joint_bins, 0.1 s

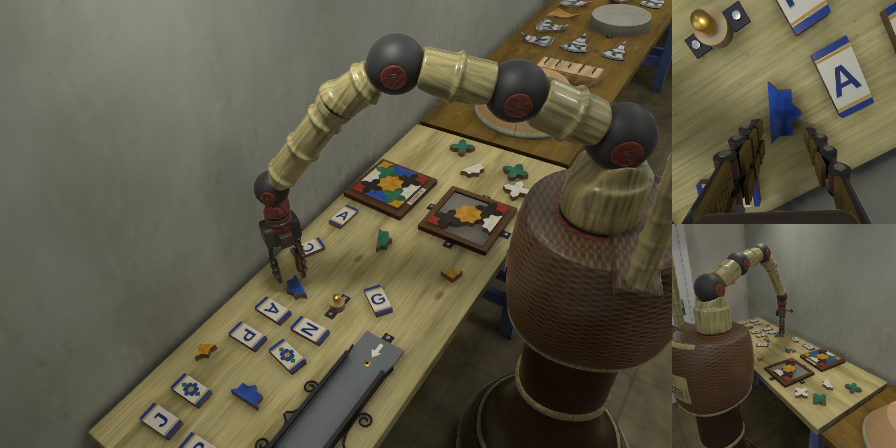R joints -8 64 1 77 0 38 -123, 739 96 895, -1 0 -100, 76 65 -1, 47. Torso joints 391. Base. Camera 252 1015 1963, 26 -70 -67, -96 -28 -8

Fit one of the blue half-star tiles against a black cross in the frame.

128 129 129 127 128 127 128 91 128 128 128 128
